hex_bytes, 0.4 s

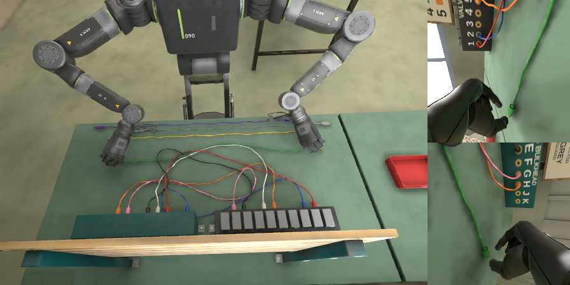R -435 774 374, -72 69 -8, 8 -2 -100, 9, tips 15 30 125, 15 64 125, 6 44 74, -10 41 66, -22 39 60. L 385 774 423, 72 69 -6, 6 2 100, 9, tips 15 -29 124, 15 -64 125, 6 -43 74, -10 -40 66, -22 -39 60. Base. Camera 809, -3 87 50, 100 3 0

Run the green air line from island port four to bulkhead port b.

7FD8087F8800800800E718008008008008008008008008008008008008008008007FD7F0805800800800E75800800800800800800800800800800800800800800800800800800
